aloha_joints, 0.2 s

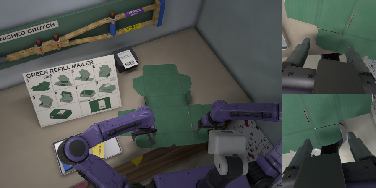R joints 153 42 31 134 -42 -66 86, 364 -175 860, 1 6 -100, -14 -99 -6, 86. L joints 132 46 53 128 -46 -80 92, 384 139 861, 1 -5 -100, 1 -100 5, 86. Torso joints 625. Base. Camera -110 333 2110, 50 -15 -85, -19 -98 7
[2.299, 0.805, 0.927, 2.238, -0.812, -1.389, 1.611, 0.92, 2.666, 0.738, 0.549, 2.345, -0.728, -1.145, 1.493, 0.92, 0.625, 0.000, 0.000, 0.000]

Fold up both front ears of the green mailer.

[2.218, 0.768, 0.889, 2.234, -0.938, -1.294, 1.609, 0.92, 2.570, 0.687, 0.519, 2.348, -0.862, -1.018, 1.518, 0.92, 0.625, 0.000, 0.000, 0.000]
